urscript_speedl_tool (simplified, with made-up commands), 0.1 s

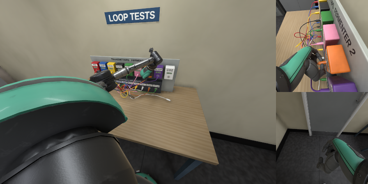R 562 386 -172, 12 89 44, 79 18 -59, 11, tips 18 29 107, 18 65 108, 7 44 74, -10 40 66, -22 39 59. L 55 388 658, 30 83 46, 95 -31 -6, 1, tips 16 -35 107, 19 -57 109, 6 -45 62, -10 -43 56, -22 -42 51. Base. Head 52 37. Camera 559, -4 64 77, 100 6 0

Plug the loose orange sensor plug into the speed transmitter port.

right: speedl(in_tool([0.000, 0.000, 0.000, 0.00, 0.00, 0.00]), a=5)
right: rq_move(227)
right: set_thumb([0.000, 0.000, 0.000])
right: set_index([0.000, 0.000, 0.000])
right: set_middle([0.000, 0.000, 0.000])
right: set_ring([0.000, 0.000, 0.000])
right: set_little([0.000, 0.000, 0.000])
left: speedl(in_tool([0.000, 0.000, 0.000, 0.00, 0.00, 0.00]), a=5)
left: rq_move(255)
left: set_thumb([-0.002, 0.011, 0.007])
left: set_index([-0.001, -0.009, 0.010])
left: set_middle([0.000, 0.002, 0.011])
left: set_ring([0.001, 0.007, 0.012])
left: set_little([0.000, 0.000, 0.000])
set_base([0.000, 0.000, 0.00])
set_head([0.00, 0.00])
